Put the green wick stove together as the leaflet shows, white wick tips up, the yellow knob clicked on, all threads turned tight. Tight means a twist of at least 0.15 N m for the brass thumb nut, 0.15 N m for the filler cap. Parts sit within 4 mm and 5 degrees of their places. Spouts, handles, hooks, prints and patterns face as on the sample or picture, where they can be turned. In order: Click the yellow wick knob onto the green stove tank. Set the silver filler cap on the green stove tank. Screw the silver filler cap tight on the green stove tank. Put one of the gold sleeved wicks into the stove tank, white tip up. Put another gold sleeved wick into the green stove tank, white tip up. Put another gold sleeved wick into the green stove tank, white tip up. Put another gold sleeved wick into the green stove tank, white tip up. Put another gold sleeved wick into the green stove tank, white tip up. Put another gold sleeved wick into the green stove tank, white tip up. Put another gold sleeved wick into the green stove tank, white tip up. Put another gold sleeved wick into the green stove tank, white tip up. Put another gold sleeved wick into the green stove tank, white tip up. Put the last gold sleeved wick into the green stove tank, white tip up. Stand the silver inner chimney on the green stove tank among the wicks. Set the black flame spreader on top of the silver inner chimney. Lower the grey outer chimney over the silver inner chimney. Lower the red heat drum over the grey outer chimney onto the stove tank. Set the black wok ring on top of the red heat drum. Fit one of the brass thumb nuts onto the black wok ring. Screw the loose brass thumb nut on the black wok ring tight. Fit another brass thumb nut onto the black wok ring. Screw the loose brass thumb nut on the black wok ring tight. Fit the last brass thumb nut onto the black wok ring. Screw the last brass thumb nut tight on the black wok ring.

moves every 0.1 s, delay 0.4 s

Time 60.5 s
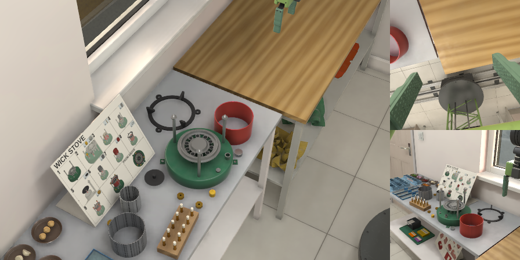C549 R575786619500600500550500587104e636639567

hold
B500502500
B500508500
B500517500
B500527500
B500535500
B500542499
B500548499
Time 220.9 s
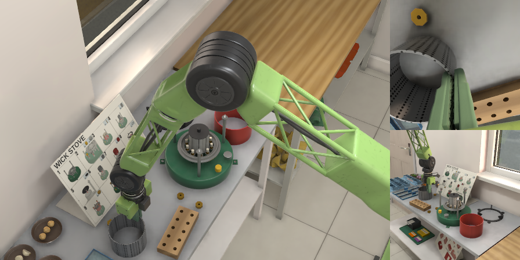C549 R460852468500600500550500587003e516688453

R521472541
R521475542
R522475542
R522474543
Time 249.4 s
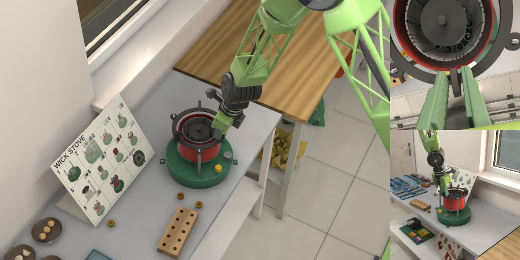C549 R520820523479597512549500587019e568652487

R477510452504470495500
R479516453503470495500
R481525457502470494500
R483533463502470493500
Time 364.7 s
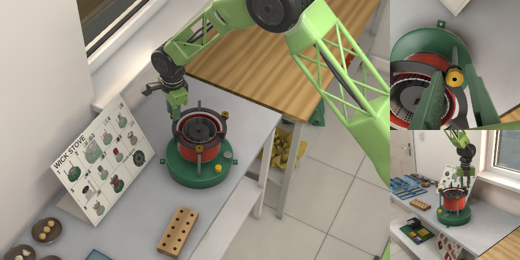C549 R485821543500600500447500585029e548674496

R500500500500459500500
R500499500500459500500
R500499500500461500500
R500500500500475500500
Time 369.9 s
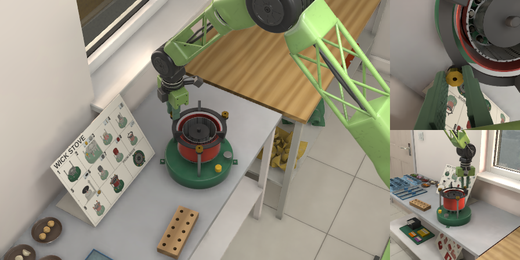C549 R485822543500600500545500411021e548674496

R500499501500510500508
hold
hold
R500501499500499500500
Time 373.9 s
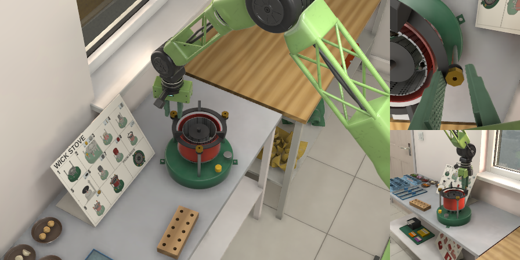C549 R486822543500600500401500514029e548674496

R500500500500476500500
R500500500500489500500
R500500500500496500500
hold
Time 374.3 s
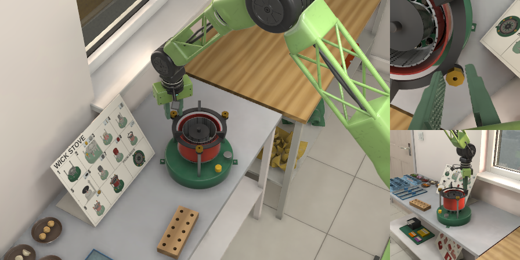C549 R486822543500600500411500455029e548674496

hold
R500499500500517501500
R500499500500535501500
R500499500500542500500
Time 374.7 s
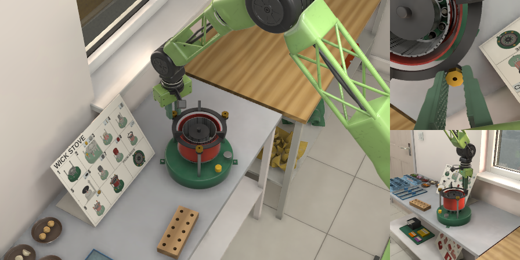C549 R485822543500600500419500441020e548674496

R500499500500541500500
R500499500500541500500
R500499500500542500500
R500499500500542500500
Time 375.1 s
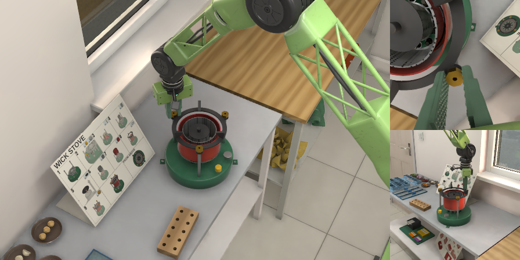C549 R485822543500600500405500470020e548674496

R500500500500541500500
R500500500500534500500
R499499500500524500500
R499499500500517500500
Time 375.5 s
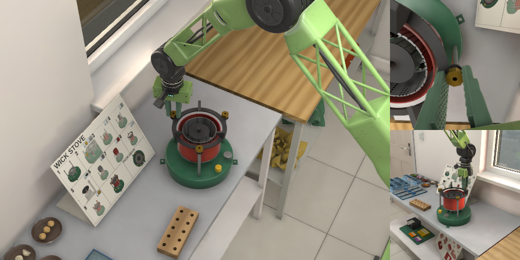C549 R486822543500600500405500530020e548674496

R499499500500514500500
R499499500500513500500
R499499500500513500500
R499499500500518500500
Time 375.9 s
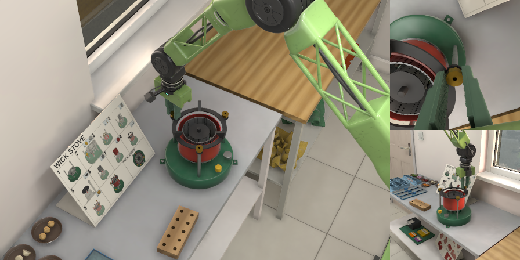C549 R486822543500600500427500568020e548674496

R499499500500528500500
R499499500501534500500
R499499500501528500500
R499499500500519501500
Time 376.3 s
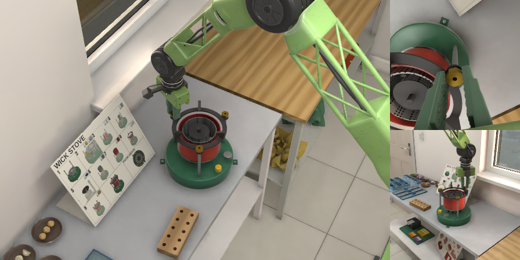C549 R486822543500600500443500582020e548674496

R499499501500514501500
R499499501500513500500
R499499500500513500500
R499499500500515500500
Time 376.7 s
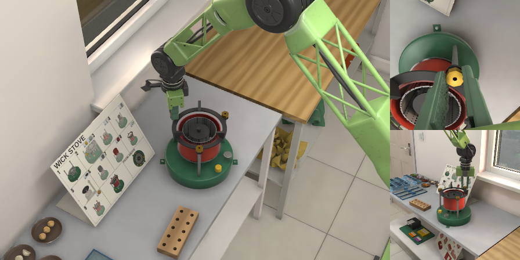C549 R486822543500600500481500598020e548674496

R499499500500524500500
R499499501501534500500
R499499501501531500500
R499499501500521500500
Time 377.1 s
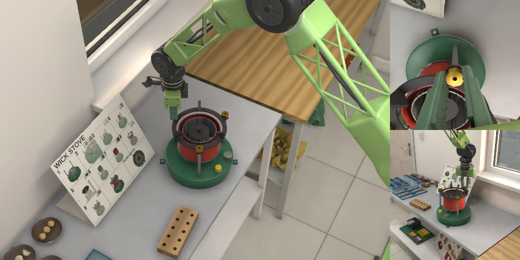C549 R486822543500600500501500600020e548674496

R499499501500515500500
R499499501501514500500
R499499501501514500500
R499499501500513500500
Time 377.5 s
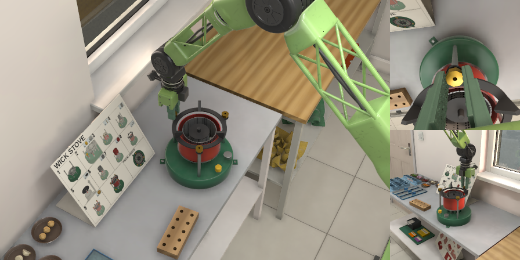C549 R486822543500600500542500591020e548674496

R499499501500519500500
R499499501501531500500
R499499501501539500500
R499499501501541500500
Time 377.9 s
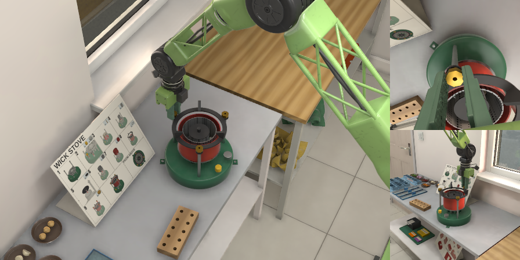C549 R486822543500600500560500580020e548674496

R500499501500541500500
R500499501500542500500
R500500501501539500500
R500499501501528500500
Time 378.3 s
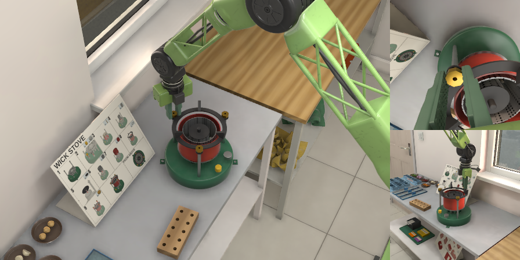C549 R486822543500600500589500545020e548674496

R500499501500518500500
R500499501500514500500
R500499501500514500500
R500499501500514500500
